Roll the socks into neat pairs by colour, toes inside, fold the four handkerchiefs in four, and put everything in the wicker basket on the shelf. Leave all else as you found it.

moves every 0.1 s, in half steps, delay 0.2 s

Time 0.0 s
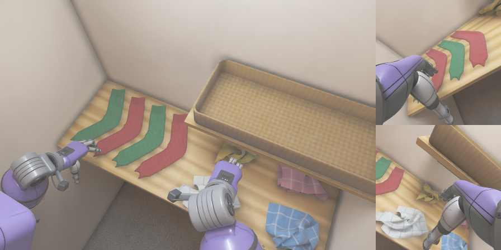C560 R506675308500600500540500592096t515488623i521606624m504606625r487607622e519668226 L402707336500600500460500408096t515512623i521394624m504394625r487393622e345713296

hold
R500498500
R500494500e501490497 L500502500
R500488500e502482495
R500482500e501474493 Le491490487
R500478500e502472495 Le489488483
R500470500e499466494 L500502500e487484480
R500466500e499462494 Le484480477
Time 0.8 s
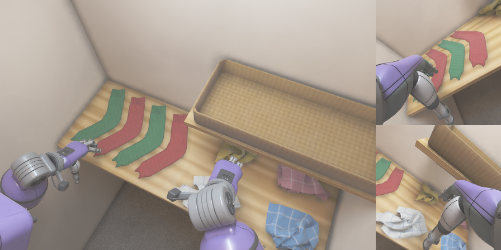C560 R506673308500600500540500592096t515488623i521606624m504606625r487607622e519665226 L402707336500600500460500408096t515512623i521394624m504394625r487393622e344712295

R500462500e499458494 Le483476475
R500460500502500499500e498454492 L500502500e484472472
R500456500e498452492 Le483470471
R500454500e496450493 Le482466469
R499454498e495448496 Le482464469
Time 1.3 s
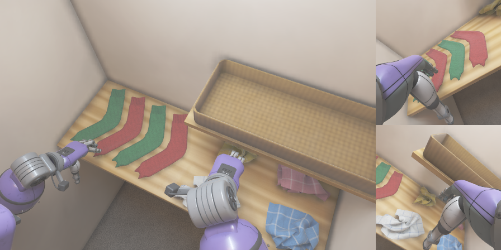C560 R506663308500600501540499592096t515488623i521606624m504606625r487607622e519652224 L402707336500600500460500408096t515512623i521394624m504394625r487393622e340705288

R500452500e495446494 Le483462468
R500452500e494444492 Le484460470
R500456500e494446492 Le487460471
R500456500e493448490 Le488458472
R500456500e492446488 Le490456472
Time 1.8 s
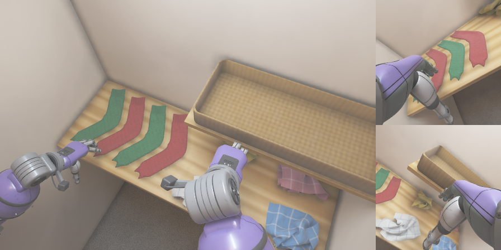C560 R506650308500600501540499592096t515488623i521606624m504606625r487607622e518638223 L402707336500600500460500408096t515512623i521394624m504394625r487393622e336695280

R500464500e491448487 Le491454473
R500468500e492454488 Le493460477
R500472500e491460491 L500500500e494466480
R500478500e492468493 L500500500e497472486
R500484500e493474495 L500496500e499478489
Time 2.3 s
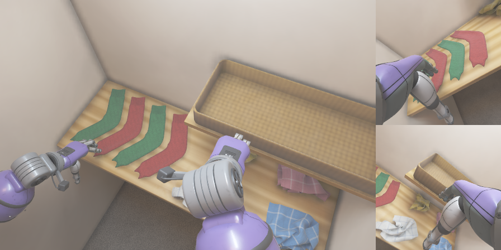C560 R506641308500600501540499592096t515488623i521606624m504606625r487607622e516627221 L402707336500600500460500408096t515512623i521394624m504394625r487393622e334686275

R500490500e495482496 Le499484494
R501496502498500501500e497488499
R501500502
hold
hold
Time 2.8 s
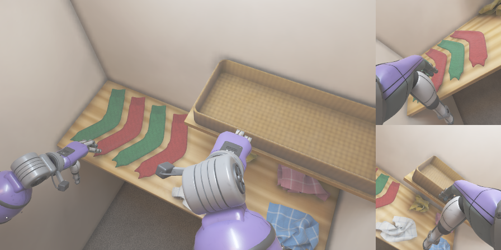C560 R506638308500600500540500592096t515488623i521606624m504606625r487607622e515621219 L402707336500600500460500408096t515512623i521394624m504394625r487393622e334681272

hold
hold
hold
R496500500501500502500
R488502504502500508500
R479506507504500516500
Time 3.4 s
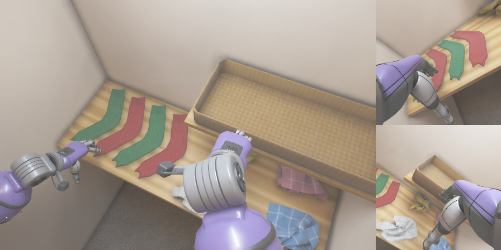C560 R506638308500600500540500592096t515488623i521606624m504606625r487607622e515621219 L402707336500600500460500408096t515512623i521394624m504394625r487393622e334681272

R467508510506500524500
R457510513508500532500e500508496
R449508515508500541500e500510496
R442504514508502550500e500514496
R431502515509504561500e500520496
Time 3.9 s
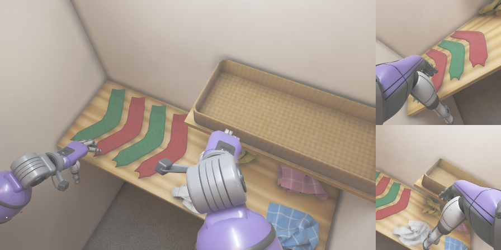C560 R497640311477597505539505592096t515488623i521606624m504606625r487607622e514624219 L402707336500600500460500408096t515512623i521394624m504394625r487393622e334681272

R426490518508508568500e499520494
R428480517505512576500e496522493
R430466516504514586500e496524493
R437454517502516596500e497528490
R453444518496520601500e497528490
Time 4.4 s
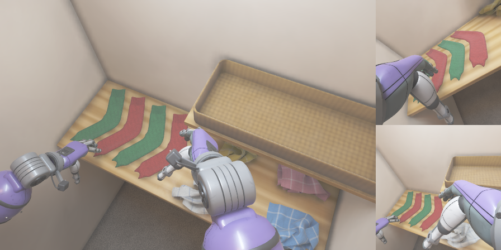C560 R478636315430570513538522590096t515488623i521606624m504606625r487607622e514628218 L402706336500600500460500408096t515512623i521394624m504394625r487393622e334681272

R472430519491522608500e496528488
R495424521487524615500e495530487
R519426524484526621500e494534488
R532430531478526633500e489542492
R526452543473520640500e478556505
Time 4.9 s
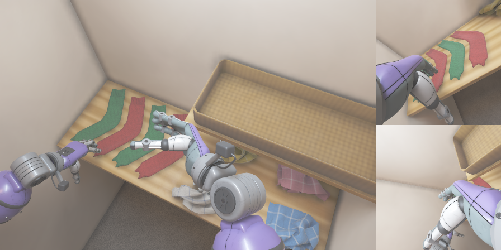C560 R470615321408478531513559580096t515488623i521606624m504606625r487607622e513637215 L402707336500600500460500408096t515512623i521394624m504394625r487393622e334681272

R516484553470516646500e466572517
R514520553464514644500e458580519
R527548549461516642500e453582513
R547558534461520635500
R560562516463522625500
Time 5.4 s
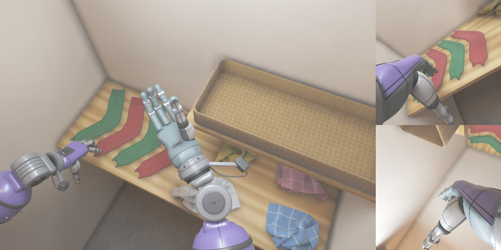C560 R480611335491420559445553564096t515488623i521606624m504606625r487607622e504654218 L402707336500600500460500408096t515512623i521394624m504394625r487393622e334681272

R562576502463524616500
R554596490459524613500e461552489
R536616479456522611500e457552486
R515628468455518604500e456548484
R493630456454518598500e458544484
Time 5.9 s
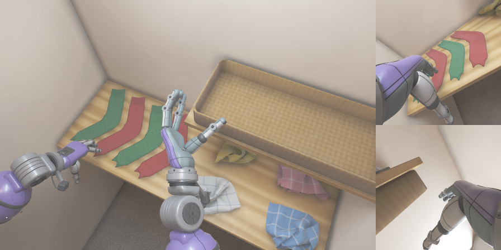C560 R497635335566479572427505568096t515488623i521606624m504606625r487607622e494668216 L402707336500600500460500408096t515512623i521394624m504394625r487393622e334681272

R474630446453516592500e460540483
R458626436450514587500e460538480
R446612426451512579500e460534480
R437598422453510569500e463530481
R433586418454508564500e465528480
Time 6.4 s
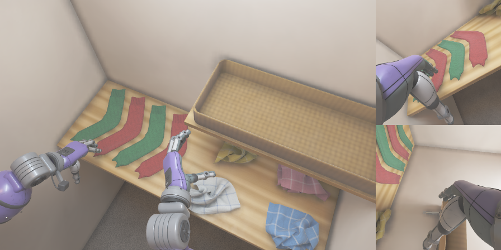C560 R489670320558560555443482580096t515488623i521606624m504607625r487607622e484678211 L402707336500600500460500408096t515512623i521394624m504394625r487393622e334681272

R435568417455504557500e466524482
R438554419458502549500e469520484
R444542426462502540500e472516485
R447534428465502536500e475514486
R456524437470500529500e478512489
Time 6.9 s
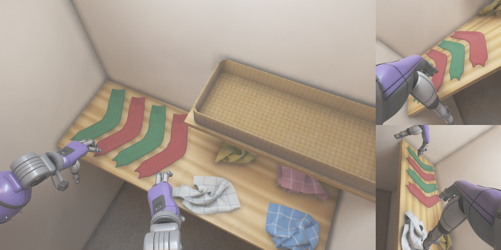C560 R471688298521595523454489588096t515488623i521606624m504607625r487607622e475684205 L402707336500600500460500408096t515512623i521394624m504394625r487393622e334681272

R464518447475500522500e484510490
R471512457480500517500e486508491
R479506468484500513500e491504496
R487504480488500508500e494502497
R494502489e497502499
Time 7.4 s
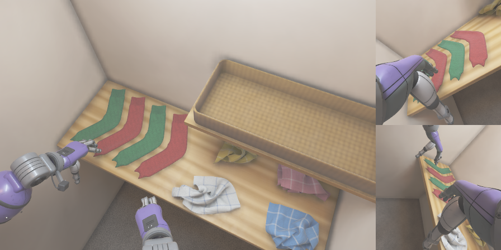C560 R461693285503600504456498590096t515488623i521606624m504607625r487607622e471686202 L402707336500600500460500408096t515512623i521394624m504394625r487393622e334681272

R498500496
hold
hold
hold
B502499500
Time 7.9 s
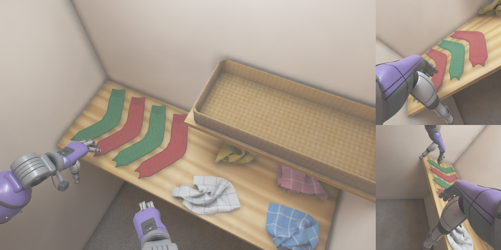C560 R460693282501600500456500590096t515488623i521606624m504607625r487607622e471686202 L402707336500600500460500408096t515512623i521394624m504394625r487393622e334681272

B511496499
B524490497
B537485496
R507504505499500503500 B548480495
B556477494
B560475493
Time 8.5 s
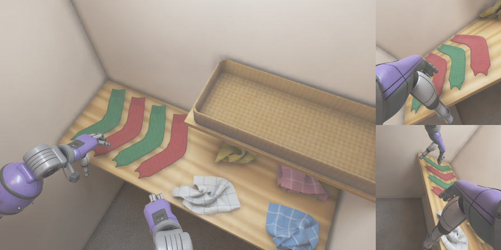C560 R471693292500600500457500590096t515488623i521606624m504607625r487607622e481686211 L414706346500600500459500409096t515512623i521394624m504394625r487393622e344681283

B561475494
B559476494
B552479495
B543482495
B531487496
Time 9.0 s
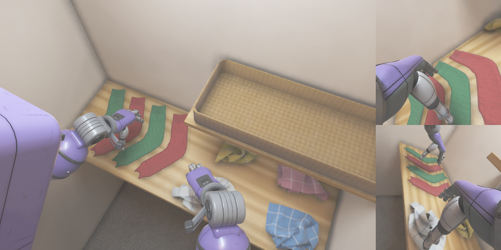C560 R497693313500600500459500591096t515488623i521606624m504607625r487607622e504686231 L441707368500600500457500410096t515512623i521394624m504394625r487393622e369681306

B517493498
hold
hold
hold
hold
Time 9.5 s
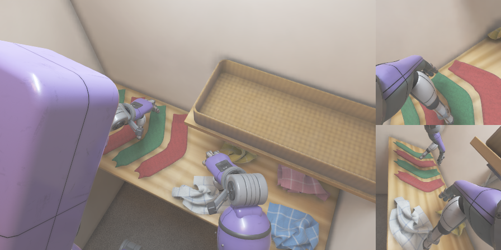C560 R504693318500600500459500591096t515488623i521606624m504607625r487607622e511686237 L448707374500600500456500410096t515512623i521394624m504394625r487393622e377681313

hold
hold
hold
L484504495500508500500t500498501i500502501m500502500r500502500
L466508492500514500500t500495501i500503501r500506500
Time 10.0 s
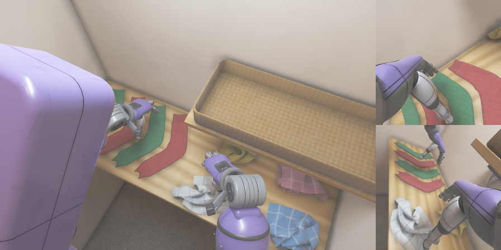C560 R504693318500600500459500591096t515488623i521606624m504607625r487607622e511686237 L448707374500600500456500410096t515512623i521394624m504394625r487393622e377681313

L455512489500518500500t500480504i500511503m500506501
L456510488500520500500t500498501i500503501m500504500
L456512488500520500500t500497500i500504500m500505500r500505500
L456512491500518500500i500501499m500504500r500505500
L456512491500518500500t500500499m500504500r500505500
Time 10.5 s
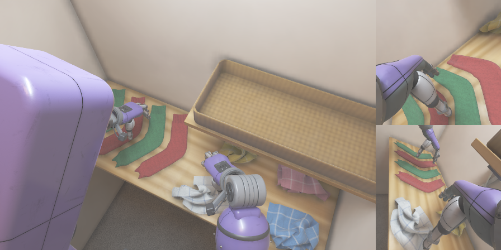C560 R504693318500600500459500591096t515488623i521606624m504607625r487607622e511686237 L438709371500600500443500418089t515504625i521401626m504400626r488400622e364678310

L456510491500520500500t500497499i500504499m500507500r500505500
L457510490500520500500t500494499m500504500r500505500
L457512490500518500500t500495500i500506500m500506500r500505500
L457512490500518500500t500496500i500506500m500505500r500505500
L456512491500518500500t500496500i500506500m500507500r500505500
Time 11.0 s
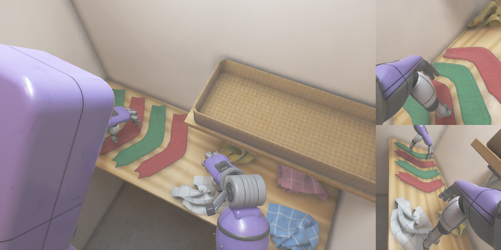C560 R504693318500600500459500591096t515488623i521606624m504607625r487607622e511686237 L428712369500600501432500427077t515499625i521407625m504406626r488407621e353673307

L456512491500520500500i500505500r500505500
L457512490497518499500t500495500i500505500m500505500r500505500
L457512490498518501500t500491500i500506500m500505500r500505500
L502498499499500498500t500489500i500505500m500505500r500505500
L501502497t500491500i500505500m500505500r500505500
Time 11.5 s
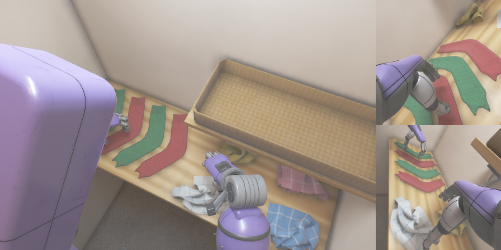C560 R504693318500600500459500591096t515488623i521606624m504607625r487607622e511686237 L419714367500600501422501437061t515492625i521416625m504415626r488416621e342666305

Lt500497500i500505500m500505500r500505500
Lt500498500i500505500m500505500r500505500
Lt501484497i500509499m500505499r500503500
Lt501476495i500513498m500507498
L500500500t500502500i500499500m500501500e514524485
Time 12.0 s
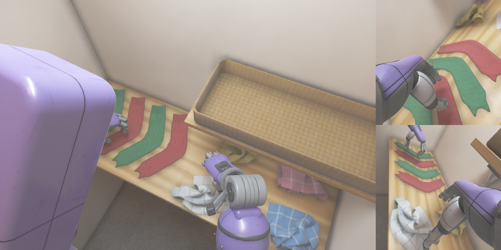C560 R504693318500600500459500591096t515488623i521606624m504607625r487607622e511686237 L420714366501600500422501438042t515481624i521424625m504423625r488423622e342666305

Li500495501e533546470
L500500500e548560459
Le555556460
L500502500501500502500e562556460
Le564552464
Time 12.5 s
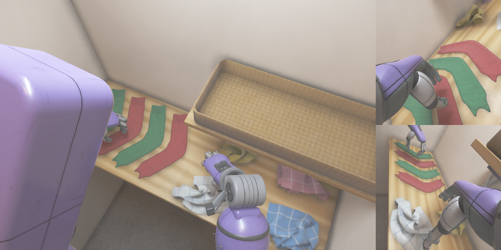C560 R504693318500600500459500591096t515488623i521606624m504607625r487607622e511686237 L419714367501600500422501437043t515482624i521424625m504424625r488423622e351676298

Le571548467
Le577544470
Le563530478
hold
hold
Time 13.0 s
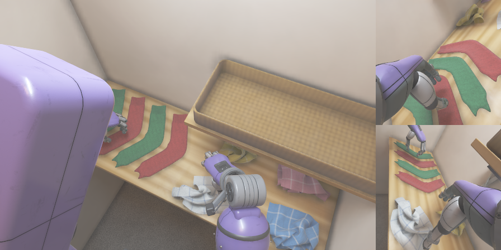C560 R504693318500600500459500591096t515488623i521606624m504607625r487607622e511687237 L420714367501600500422501438043t515483624i521424625m504424625r488423622e368687290

hold
hold
L485508497500504500500
L471518493500508500500
L460524490500512500500
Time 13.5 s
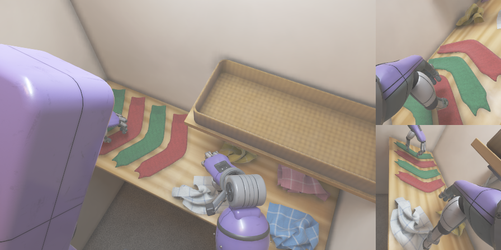C560 R504693318500600500459500591096t515488623i521606624m504607625r487607622e511686237 L419714367501600501422501438043t515483624i521424625m504424625r488423622e369687290

L461522492500512500500
L461522492498512501500
L461522492498510501500
L461522492500510500500
L464522493500510500500
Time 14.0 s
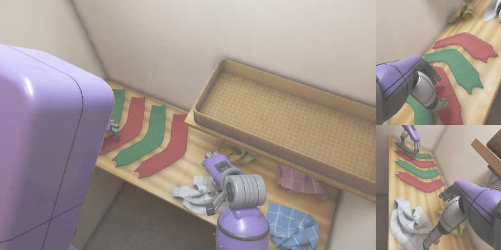C560 R504693318500600500459500591096t515488623i521606624m504607625r487607622e511686237 L409720364500600500416500446043t515483624i521424625m504424625r488423622e360685287

L476520495500508500500
L490518499
L499518498
L502518499
L500516500e510506497
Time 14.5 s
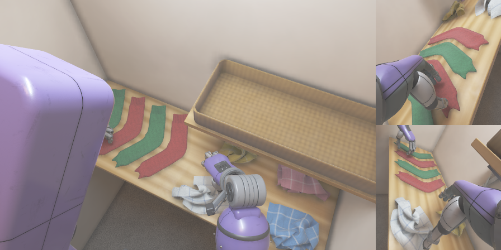C560 R504693318500600500459500591096t515488623i521606624m504607625r487607622e511686237 L404725363501600500413500451043t515483624i521424625m504424625r488423622e357683285

L500514500
L500510500
hold
hold
hold
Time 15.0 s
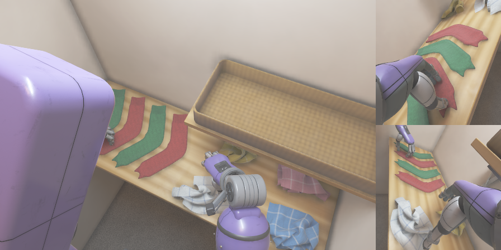C560 R504693318500600500459500591096t515488623i521606624m504607625r487607622e511687237 L404728363500600500413500451043t515483624i521424625m504424625r488423622e359684284

L500502500
L500506500
hold
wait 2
L500504500
L500506500
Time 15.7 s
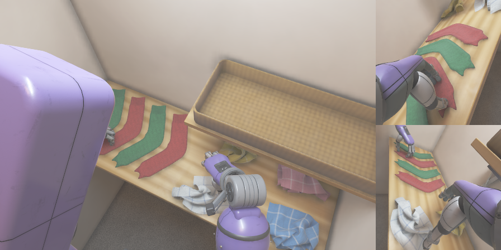C560 R504693318500600500459500591096t515488623i521606624m504607625r487607622e511687237 L404729363500600500413500451043t515483624i521424625m504424625r488423622e359684284

hold
L500502500
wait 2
L500504500
L500506500
Lm500499500
Li500499500
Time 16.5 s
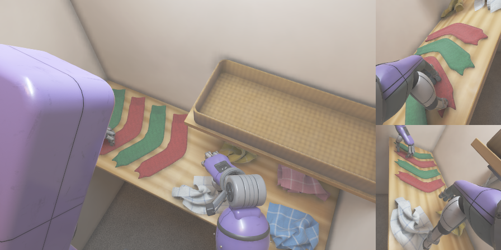C560 R504693318500600500459500591096t515488623i521606624m504607625r487607622e511687237 L404730363500600500413501451043t515483624i521424625m504424625r488423622e359684284

hold
Lt499499500m499499500
hold
Lm499498500
Lt500497500i500502500m500501500r500503500
L500504500t501489499i500505500m501502500r500506500
Lt502478495i500511498m501506499
Lt503471491i500516496m500509498r500505500
Lt502479494i500514497m500509499r500505500
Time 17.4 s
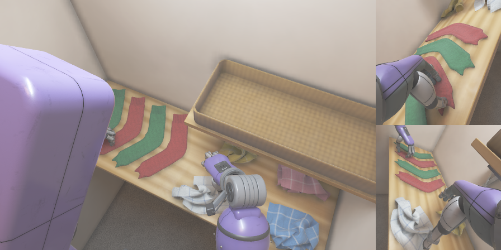C560 R504693318500600500459500591096t515488623i521606624m504607625r487607622e511687237 L404730363501600500413501451036t515477624i521426625m504425625r488427622e359684284

L500502500t500493499i500507499r500505500
Lt499504503i500501501r500505500
L503500501t499507503i500500501m500501501r500506500
Lt499506503i500499501m500501501
Lt499506502i500498501m500500501r500502500
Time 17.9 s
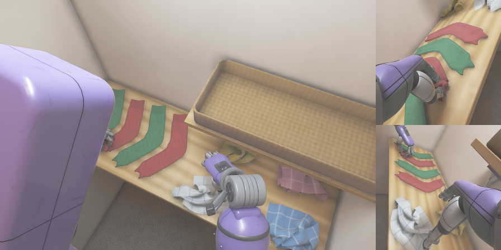C560 R504693318500600500459500591096t515488623i521606624m504607625r487607622e511687237 L404730363500600500413500451005t517458620i521440623m504435623r488434622e359685284

Lt499510503i500496502m500500501r500498500
Lt500504502i500497501m500499501r500501500
L501502502t500496499i500501500m500501500r500502500
L501502502t501488497i500505499m500502500r500503500
Lt501491498i500503500r500502500
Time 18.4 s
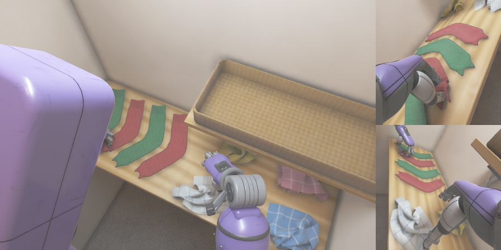C560 R504693318500600500459500591096t515488623i521606624m504607625r487607622e511687237 L404730363500600500413501451015t515467624i521438624m504436624r488437622e359685284

Lt501494499i500503500
Lt501489496i500507498m500504499r500502500
Lt502485494i499510497m500506499r500502500
Lt502480491i499513495m500507498r500503500
L503502501t503477487i499516493m500507497
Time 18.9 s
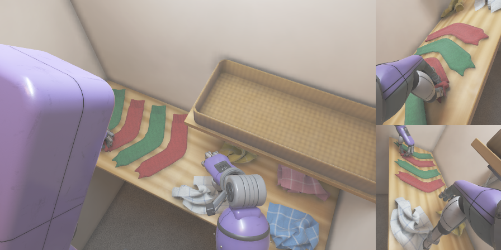C560 R504693318500600500459500591096t515488623i521606624m504607625r487607622e511687237 L404730364500600500413500451000t516456621i521442624m504441624r488441622e360685285

Lt505471483i499520491m500508497r500503500
Lt504473484
Lt505474486i500519492m501506498
Lt507470481i503523490m501509496r500501500
L501500502t508468480i504524489r500501500
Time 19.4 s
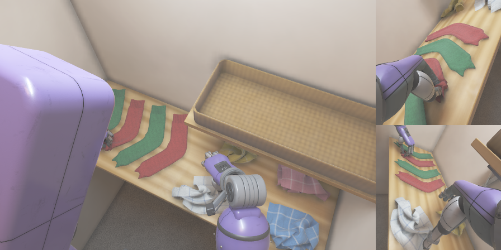C560 R504693318500600500459500591096t515488623i521606624m504607625r487607622e511687237 L405730364500600500413500451000t513454621i516441624m503443623r488444622e360685285

hold
Li498525489m501509496r500501500
Lr500501500
Lt506468480m501510496
Lt506467479i499526488r500502500
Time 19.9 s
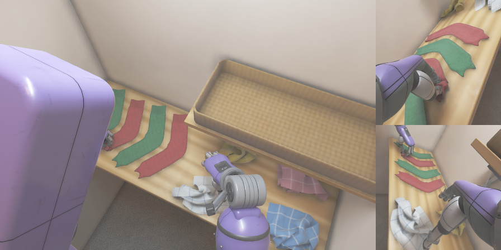C560 R504693318500600500459500591096t515488623i521606624m504607625r487607622e511687237 L405730364500600500413500451000t516454621i521442625m504444624r488446622e360685285

Lm501510495
Lm501511495
Lt506466478r500501500
hold
Li499527487
L501496502
L505484504
L507474505
L507468505r500501500
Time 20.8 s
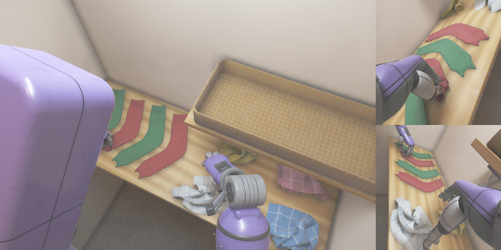C560 R504693318500600500459500591096t515488623i521606624m504607625r487607622e511687237 L405729364500600500413500451000t516454621i521442625m504445624r488448622e360685285

L507468505
L507468505
L511464507502498499500
L516456512502496496500
L521448516503494494500e512502514
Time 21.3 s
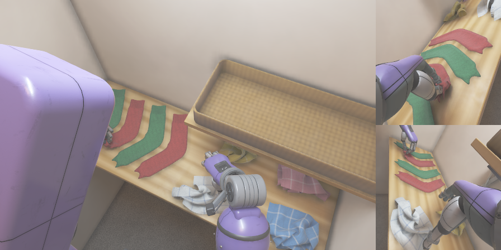C560 R504693318500600500459500591096t515488623i521606624m504607625r487607622e511687237 L407721365500600500413500451000t516454622i521442625m504445624r488449622e359684288

L521446516504494491500e515504514
L522446518506494490500
L521448516507492492500
L521446516507492492500
L521446516505494493500
